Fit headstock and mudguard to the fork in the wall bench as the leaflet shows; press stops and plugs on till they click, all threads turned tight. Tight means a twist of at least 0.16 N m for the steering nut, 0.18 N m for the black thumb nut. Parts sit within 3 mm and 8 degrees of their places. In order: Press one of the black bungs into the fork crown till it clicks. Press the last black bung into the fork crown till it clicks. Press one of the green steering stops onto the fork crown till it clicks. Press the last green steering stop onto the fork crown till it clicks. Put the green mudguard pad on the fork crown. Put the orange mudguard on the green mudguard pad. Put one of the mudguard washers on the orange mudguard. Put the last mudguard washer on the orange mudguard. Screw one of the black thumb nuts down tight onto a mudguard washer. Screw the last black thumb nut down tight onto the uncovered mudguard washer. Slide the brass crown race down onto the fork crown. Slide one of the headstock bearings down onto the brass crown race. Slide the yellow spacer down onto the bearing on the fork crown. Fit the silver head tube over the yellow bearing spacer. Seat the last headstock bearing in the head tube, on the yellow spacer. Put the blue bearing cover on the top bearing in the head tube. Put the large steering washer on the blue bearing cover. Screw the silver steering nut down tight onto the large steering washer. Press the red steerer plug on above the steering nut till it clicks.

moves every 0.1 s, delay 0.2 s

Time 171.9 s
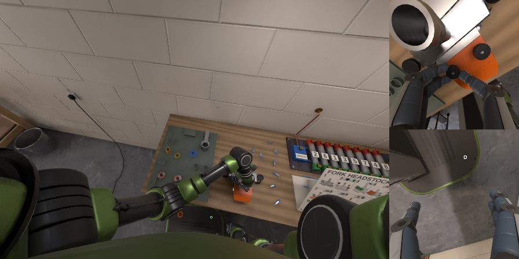C557 R553797229503600508537491593126t500425646i512574647m488574647e551655226 L561706296499600500555500417014t500516644i512482646m488489645e477650267

Lt500502500i500499500m500498500
Lt500503499i500498499m500498499
Lt500503500i500497499m500497499
Lt500506501i500494500m500489500
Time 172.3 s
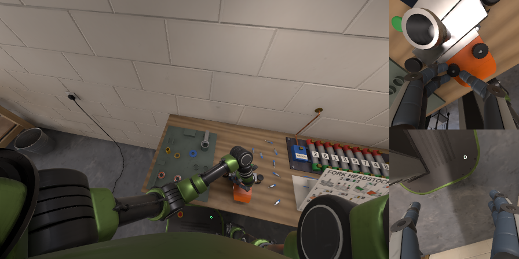C557 R553797228503600508537491593126t500425646i512574647m488574647e551655226 L561705295499600500555500416018t500518644i512481647m488486646e477650266

L499500499t500506502m500489501
Lt500505501i500496500
Lt500506501i500495501m500493501
Lt500516504i500485504m500484504
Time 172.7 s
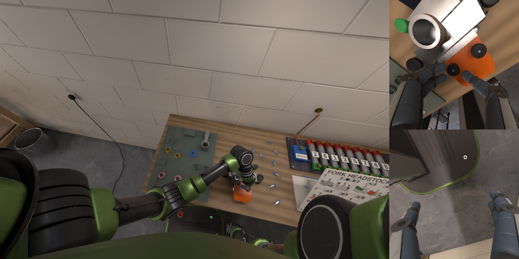C557 R553797228503600508537491593126t500425646i512574647m488574647e551655226 L561703296500600500555500416029t500523645i512477646m488479646e477650267

Lt500532504i500469504m500472504
Lt500541501i500463501m500459501
Lt500533498i500464497m500463497
Lt500522496
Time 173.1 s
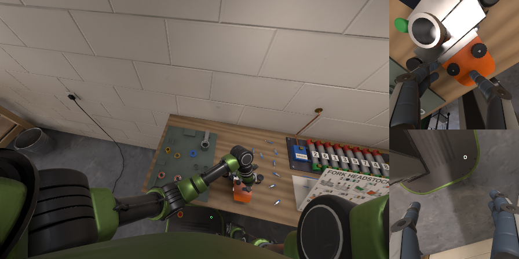C557 R553797228503600508537491593126t500425646i512574647m488574647e551655226 L561703296499600500555500416059t500539649i512462650m488463650e477650267

hold
hold
hold
L491494503500496500500t500492500i500507500m500508500
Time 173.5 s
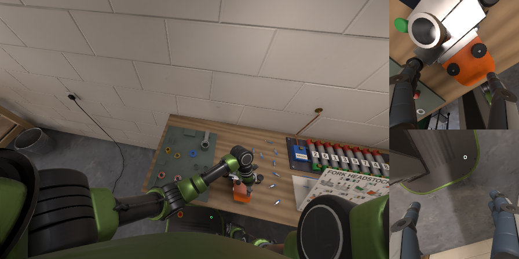C557 R553797228503600508537491593126t500425646i512574647m488574647e551655226 L561703296499600500555500416126t500574646i512427647m488426647e477650267

L482490508500491499500t500489500i500511500m500512500
L467489516500485499500t500489499i500510499
L455491522500481498500t500490499i500509499m500510499
L446494527499478498500t500489499i500510499m500510499
L442497529499477498500t500488500i500511500m500511500
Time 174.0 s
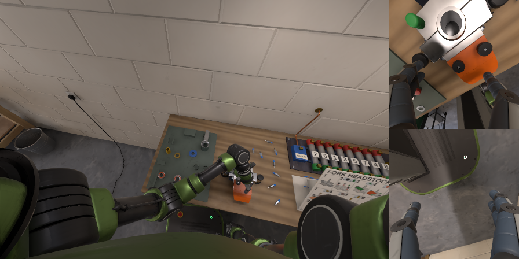C557 R553797228503600508537491593126t500425646i512574647m488574647e551655226 L558702297500600500559500419114t500566646i512435648m488436647e474652266

L441499530499476498500t500488500i500512500m500512500
L442501529500476498500t500487496i500512498m500512497
L442503529500476498500t500488492i500512494m500512494
L442504529500476499500t500487486i500513489m500513488
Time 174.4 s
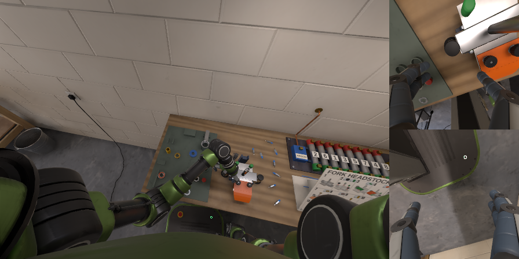C557 R553797228503600508537491593126t500425646i512574647m488574647e551655226 L543700305502600499575497434089t500553645i512447647m488447647e462655261

L442505529500476499500t500488487i500513486m500512486
L442505530500475499500t500497500i500502500m500502500
L442506529500475499500t500489497i500507498m500507498
L442507529500475498500t500499499i500501498m500500499
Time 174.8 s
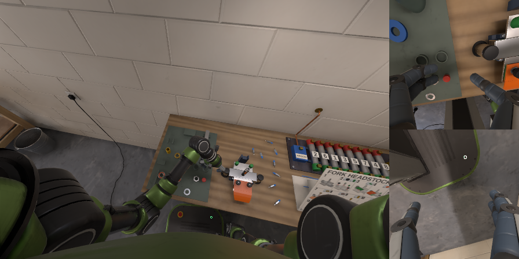C557 R553797228503600508537491593126t500425646i512574647m488574647e551655226 L523701316505600499591495458053t500535633i512465637m488466636e453656255

L442509529500476498500t500490494i500508495m500508495
L442509529500476498500t500486491i500512494m500512494
L442510529500476499500t500502498i500500497m500500497
L443511529500476499500
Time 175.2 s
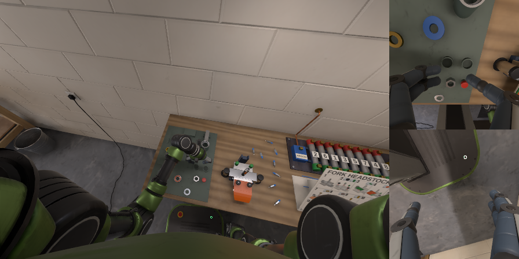C557 R554797228503600508537491593126t500425646i512574647m488574647e551655226 L506703325508600500598492483042t500529631i512470634m488470634e448657250

L443513529500476499500
L445516528500476499500
L451519524500478499500
L461520520500481499500
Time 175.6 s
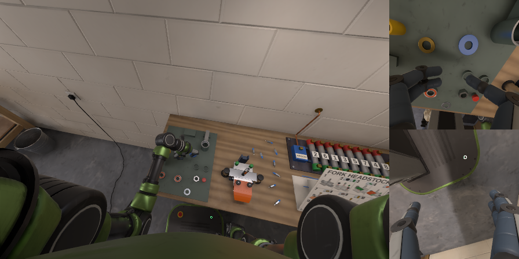C557 R554797228503600508537491593126t500425646i512574647m488574647e552655226 L491706333509600501599491506039t500528629i512472631m488472631e448657247

L474520513
L486517507
L495513502
L499508500500499501500
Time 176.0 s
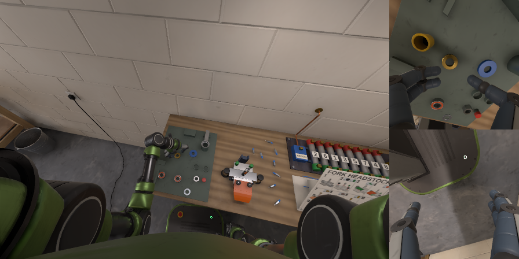C557 R554797228503600508537491593126t500425646i512574647m488574647e552655226 L475713341511599503595489529044t500531629i512470631m488470631e448657248

hold
hold
hold
hold
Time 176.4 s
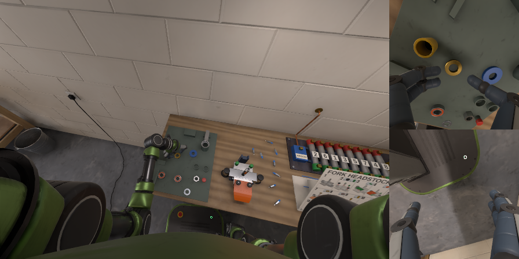C557 R554797228503600508537491593126t500425646i512574647m488574647e552655226 L474716341510599503594489531044t500531629i512470631m488470631e448657248

L500500499
hold
L501500499
L501500499
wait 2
L500507499
L501513499
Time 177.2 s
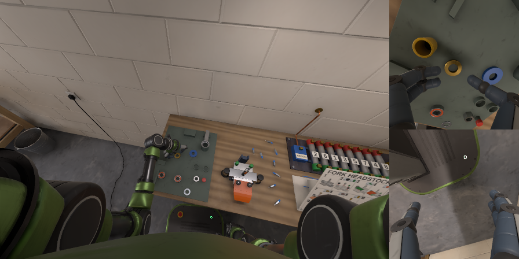C557 R554797228503600508537491593126t500425646i512574647m488574647e552655226 L474716341510599503594490532044t500531629i512470631m488470631e448657248

L501519500
L501519500501500500500
L500517500
L500512499
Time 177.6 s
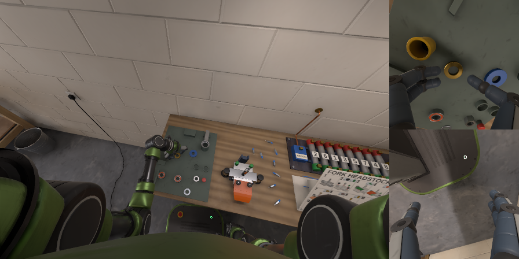C557 R554797228503600508537491593126t500425646i512574647m488574647e552655226 L474720341510599503594490532044t500531629i512470631m488470631e448657248

L500507499
hold
hold
hold
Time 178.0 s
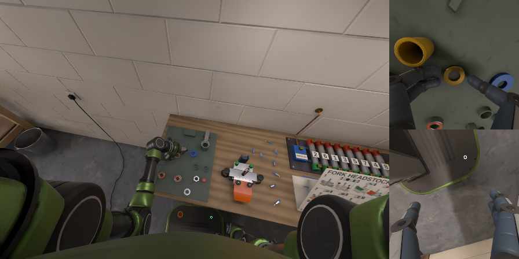C557 R554797228503600508537491593126t500425646i512574647m488574647e552655226 L474724341510599504594489531044t500531629i512470631m488470631e448657249

Lt500495500i500505500m500505500
hold
Li500505500m500505500
Lt500495500i500505500m500505500
Lt500495500i500505500m500505500
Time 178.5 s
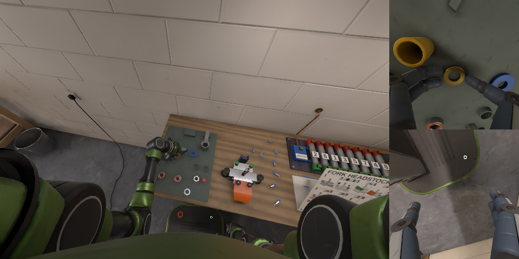C557 R554797228503600508537491593126t500425646i512574647m488574647e552655226 L474724341510599504594489531036t500527629i512474631m488474630e448657249

Li500505500m500505500
Lt500500501i500501500m500505500
Lt500501500m500505500
Lt500497499i500502499m500501499
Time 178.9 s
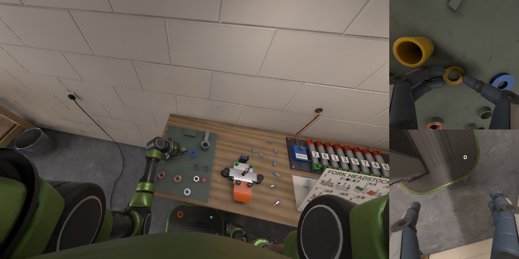C557 R554797228503600508537491593126t500425646i512574647m488574647e552655226 L474724341510599504594489531028t500523629i512478631m488478631e448657249

Lt500495498i500503499m500501499
L500498500i500503499
L500494500i500503499m500502499
L501490499t500497499i500504499m500503499
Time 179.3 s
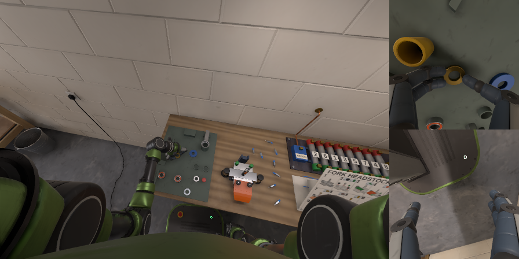C557 R554797228503600508537491593126t500425646i512574647m488574647e552655226 L474724341510599504594489531026t500522629i512478631m488480630e448657249

L505486498500501500500t500496499
L512482495500503500500t500495498i500504499m500503499
L521478492500504500500m500504499
L533474488500506500500t500494497i500505498
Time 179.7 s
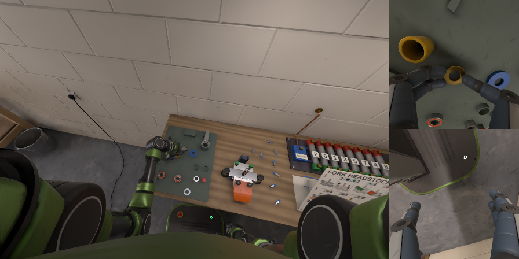C557 R554797228503600508537491593126t500425646i512574647m488574647e552655226 L475721341510599504594489531025t500521629i512479631m488480630e448657248

L546470483500508499500i500506498m500505498
L557467480500509499500t500493497
L563466478500510499500t500492496i500507497
L566466477500510499500
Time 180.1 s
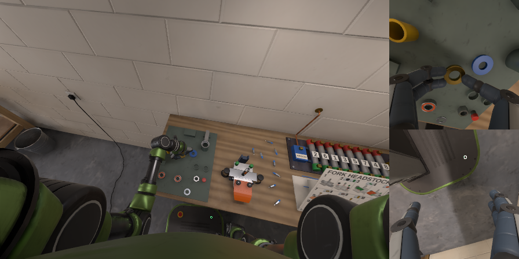C557 R554797228503600508537491593126t500425646i512574647m488574647e552655226 L485714338510599503596489525025t500521629i512479631m488480631e448657247

L567467476500511499500
L568468476500511498500
L568469475499511498500
L568470476499510498500
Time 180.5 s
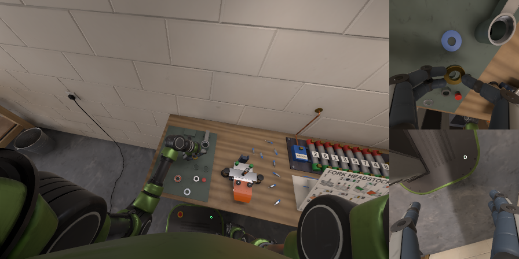C557 R554797228503600508537491593126t500425646i512574647m488574647e551655226 L503705332511599502598489516025t500521629i512479631m488480631e448657248

L569471475499510499500
L569472476500510499500
L570473475500511499500
L570474475500511498500
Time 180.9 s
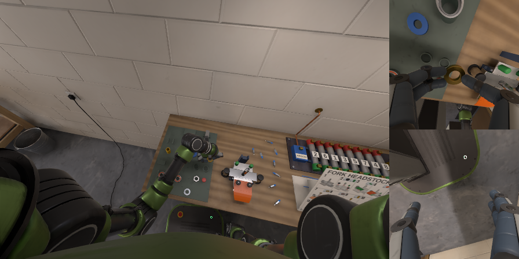C557 R554797228503600508537491593126t500425646i512574647m488574647e551655226 L526695324512599500599488504025t500521629i512479631m488480631e451657254

L570475475500511498500
L570476475500511498500
L570478474500510499500
L565483476500510499500
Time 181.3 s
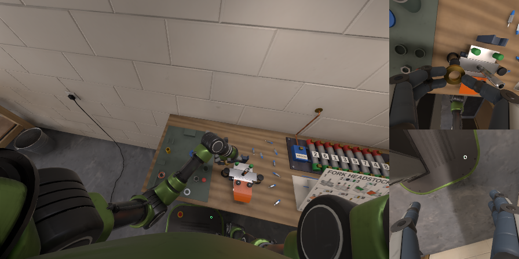C557 R553797228503600508537491593126t500425646i512574647m488574647e551655226 L545688318513599499599487494025t500521629i512479631m488480631e460655261

L556491479500508499500
L540500485500506499500
L523507491
L510509496
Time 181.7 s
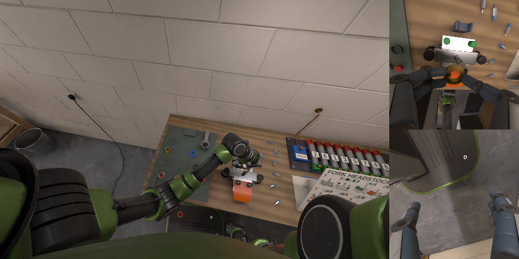C557 R553797228503600508537491593126t500425646i512574647m488574647e551655226 L567683310513599498598487482025t500521629i512479631m488480631e472652266

L502508498
L500505499
hold
hold
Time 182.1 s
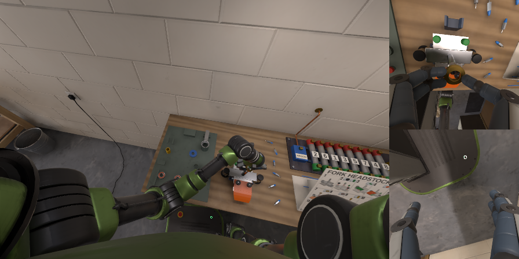C557 R553797228503600508537491593126t500425646i512574647m488574647e551655226 L571685309513599498597487480025t500521629i512479631m488480631e476651267

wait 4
L498499499
hold
hold
L498499500
hold
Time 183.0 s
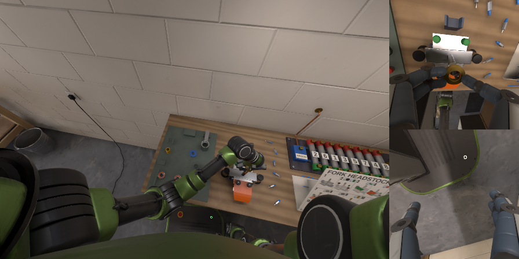C557 R553797228503600508537491593126t500425646i512574647m488574647e551655226 L571686309513599498597486480025t500521629i512479631m488480631e476651267

hold
L499499499
hold
L500501499499501500500
L500503499498501500500
L500506499
L500509499
L500516499
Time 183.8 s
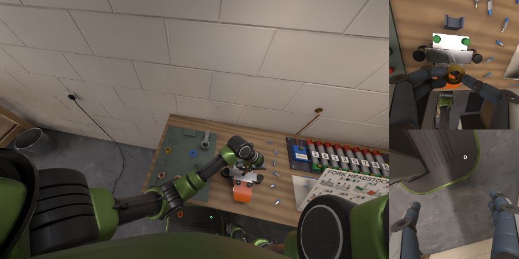C557 R553797228503600508537491593126t500425646i512574647m488574647e551655226 L571686309513599497597486480025t500521629i512479631m488480631e476651267

L499523499
L499529499
L499532499
L499533499
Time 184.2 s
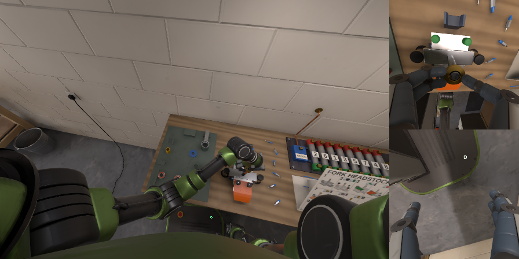C557 R553797228503600508537491593126t500425646i512574647m488574647e551655226 L571689309513599496597486480025t500521629i512479631m488480631e476651267

L499533499
L499533499
L499532499
L499525499
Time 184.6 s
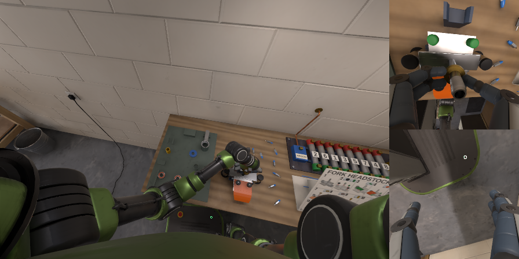C557 R553797228503600508537491593126t500425646i512574647m488574647e551655226 L571700309513599496597486480025t500521629i512479631m488480631e475651267

L499516499
hold
hold
hold
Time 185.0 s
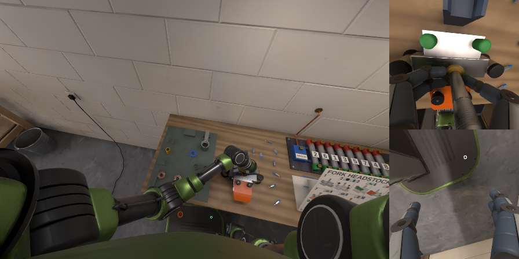C557 R553797228503600508537491593126t500425646i512574647m488574647e551655226 L571709308513599496597486480025t500521629i512479631m488480631e475651267

hold
Lt500494497i500505498m500504498
L499498499t500498499i500502499m500501499
L499496499t500501500i500499500m500499500
L499493499t500502500i500498500m500498500
L499486499t500504500i500496500m500496500
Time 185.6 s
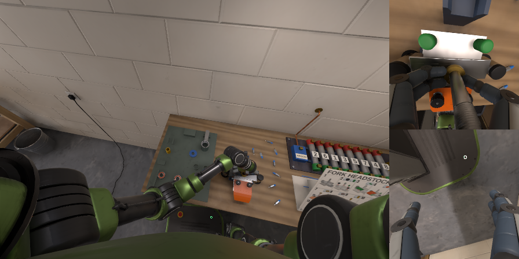C557 R553797228503600508537491593126t500425646i512574647m488574647e551655226 L571710308513599496597486480025t500521629i512479631m488480631e475651267

L499476500t500508500i500492500m500491500
L499460500t500510500i500490500m500489500
L497447500
L485444499i500496500m500495500
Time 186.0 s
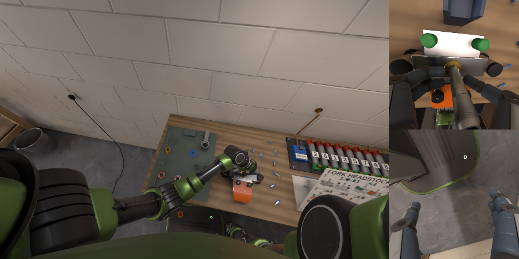C557 R553797228503600508537491593126t500425646i512574647m488574647e551655226 L571706308513599496597486480032t500525629i512475631m488477631e475651267

L469450498501500502500
L451466497t500501501
L439480496501500503500
L432493496500500503500
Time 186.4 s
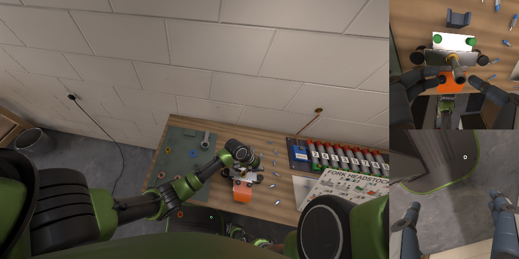C557 R553797228503600508537491593126t500425646i512574647m488574647e551655226 L570693308514599496597486480047t500532629i512468631m488468631e473652266

L429501496500500503500
L429507496500500503500
L429511496501500503500
L430513496501500503500
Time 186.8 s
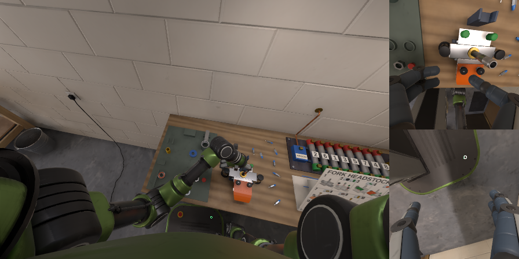C557 R553797228503600508537491593126t500425646i512574647m488574647e551655226 L549686308511599497597489480048t500533630i512468631m488468631e462655260

L430515496501500503500
L430517496501500504500
L431518496
L432520496501500504500
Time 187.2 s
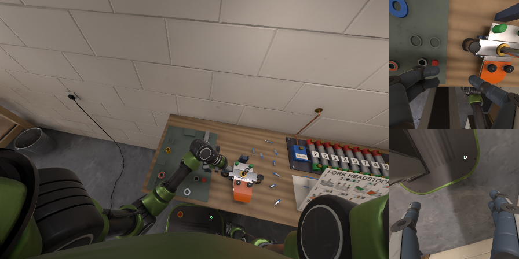C557 R553797228503600508537491593126t500425646i512574647m488574647e551655226 L528690307508600498598491480048t500533630i512468631m488468631e449657250

L432522496
L433525496501500503500
L434527496501500503500
L437531496501500504500
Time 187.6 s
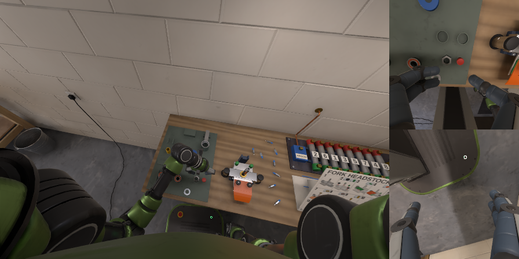C557 R554797229503600508537491593126t500425646i512574647m488574647e552655226 L507696306505600499598495480048t500533630i512468631m488468631e441656238

L441535496
L452537497500500503500
L464536497500500503500
L479530498
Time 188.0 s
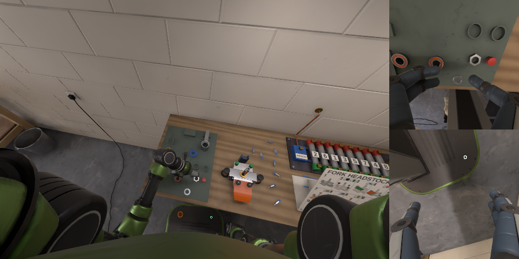C557 R554797229503600508537491593126t500425646i512574647m488574647e552655226 L487705305503600500598497480048t500533630i512468631m488468631e441654228

L489523499
L496515500
L499509500
hold
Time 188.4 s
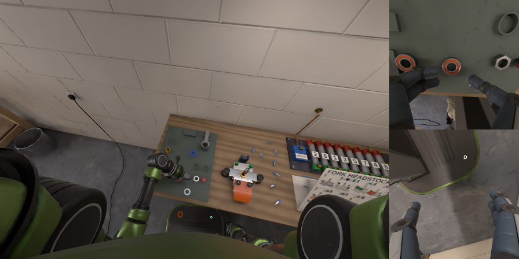C557 R554797229503600508537491593126t500425646i512574647m488574647e552655226 L478715304501600499598499480048t500533630i512468631m488468631e443653224

hold
hold
hold
hold
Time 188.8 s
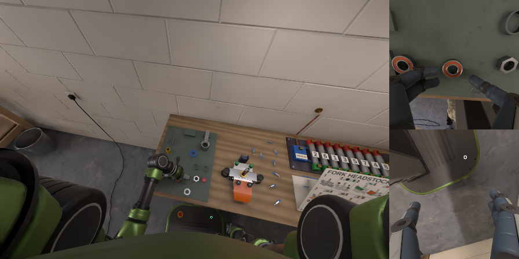C557 R554797229503600508537491593126t500425646i512574647m488574647e552655226 L478717305500600499598500480048t500533630i512468631m488468631e443653224

L500500500
L501500500
hold
L501500500
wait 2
L499507501
L497513501501500500500
L497518501
